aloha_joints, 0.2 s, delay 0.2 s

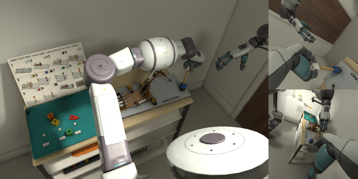R joints -22 127 52 65 149 -82 -83, 805 -449 222, 0 1 -100, 9 100 1, 119, tips 21 -14 152, 30 130 154, 6 130 155. L joints 149 15 -103 89 86 -45 -1, 821 -196 236, 43 10 -89, -26 96 -2, 25, tips 21 -36 153, 33 -81 155, 9 -81 154. Torso joints 292. Base. Camera -36 240 1015, 66 -9 -75, -10 -99 4
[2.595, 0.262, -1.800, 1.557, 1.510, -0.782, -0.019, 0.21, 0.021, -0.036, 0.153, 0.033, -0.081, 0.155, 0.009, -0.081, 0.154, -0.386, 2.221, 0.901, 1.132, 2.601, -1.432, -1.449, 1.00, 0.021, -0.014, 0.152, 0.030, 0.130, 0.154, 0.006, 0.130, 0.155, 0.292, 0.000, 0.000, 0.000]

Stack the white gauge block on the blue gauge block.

[2.590, 0.253, -1.802, 1.550, 1.497, -0.777, -0.001, 0.09, 0.022, -0.049, 0.150, 0.033, -0.075, 0.153, 0.009, -0.076, 0.153, -0.386, 2.221, 0.901, 1.133, 2.601, -1.432, -1.449, 1.00, 0.021, -0.014, 0.152, 0.030, 0.130, 0.154, 0.006, 0.130, 0.155, 0.292, 0.000, 0.000, 0.000]
